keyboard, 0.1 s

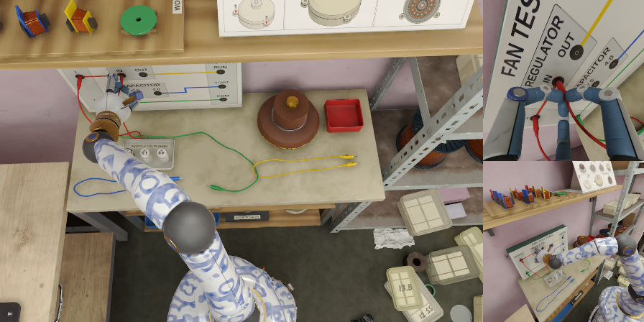R -337 924 584, -4 40 91, 3 91 -40, 5, tips 0 -9 131, 9 6 131, -9 6 132. Base. Camera 1129, 0 93 36, 100 1 0

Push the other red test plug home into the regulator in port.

> w3 x5 thumb 0 -1 1 index 0 0 1
